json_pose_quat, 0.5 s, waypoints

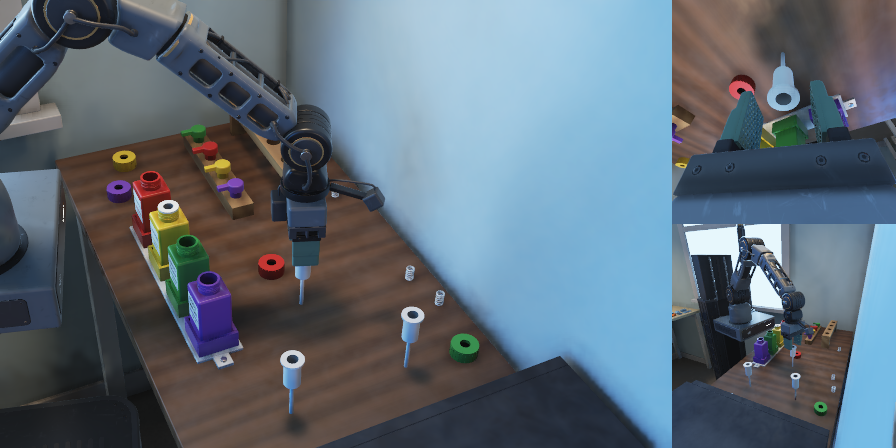R 541 -90 882, 0 0 -100, -9 -100 0, 50. Base. Camera 338 -1093 1728, 19 76 -62, 98 -21 5
{"arm": {"position": [0.541, -0.090, 0.882], "rotation": [0.002, 0.999, -0.044, 0.002], "gripper": 0.050}, "base": [0.000, 0.000, 0.000]}

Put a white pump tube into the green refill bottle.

{"arm": {"position": [0.540, -0.089, 0.873], "rotation": [0.002, 0.999, -0.046, 0.002]}}
